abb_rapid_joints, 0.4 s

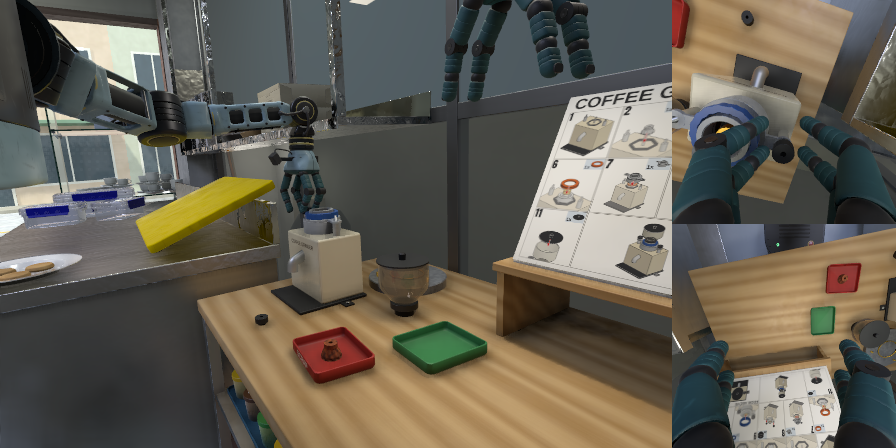R joints 98 12 -74 57 -93 109 136, 564 -78 389, 0 0 -100, 0 100 0, 112, tips 19 -66 131, 19 66 131, -19 66 131, -19 -66 131. L joints 64 62 -57 65 -103 98 114, 502 491 204, -7 -3 -100, -41 91 0, 31, tips 19 24 131, 19 -24 131, -19 -24 131, -19 23 131. Torso joints 738. Base. Camera 256 -387 324, 35 92 -18, 93 -36 -6
T_ROB_R: MoveAbsJ [98.3,11.9,-74.3,56.9,-92.7,109.0,135.7], vmax, fine, tool0;
T_ROB_R: g_MoveTo 111.7;
T_ROB_R: Set_thumb [18.6,-65.8,131.2];
T_ROB_R: Set_index [18.6,65.7,131.2];
T_ROB_R: Set_middle [-18.6,65.7,131.2];
T_ROB_R: Set_ring [-18.6,-65.7,131.2];
T_ROB_L: MoveAbsJ [63.7,62.0,-56.8,65.4,-103.1,97.7,114.1], vmax, fine, tool0;
T_ROB_L: g_MoveTo 31.3;
T_ROB_L: Set_thumb [18.6,23.9,131.4];
T_ROB_L: Set_index [18.6,-23.6,131.0];
T_ROB_L: Set_middle [-18.6,-24.0,131.4];
T_ROB_L: Set_ring [-18.6,23.3,130.7];
Set_torso [738.3];
Set_base [0.0,0.0,0.0];

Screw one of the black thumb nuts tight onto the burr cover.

T_ROB_L: MoveAbsJ [64.0,61.9,-57.1,65.3,-103.3,97.9,109.5], vmax, fine, tool0;
T_ROB_L: g_MoveTo 6.7;
T_ROB_L: Set_thumb [18.6,13.7,131.3];
T_ROB_L: Set_index [18.6,-15.5,130.9];
T_ROB_L: Set_middle [-18.6,-17.8,131.3];
T_ROB_L: Set_ring [-18.6,16.8,130.7];
Set_base [-0.1,0.0,0.0];
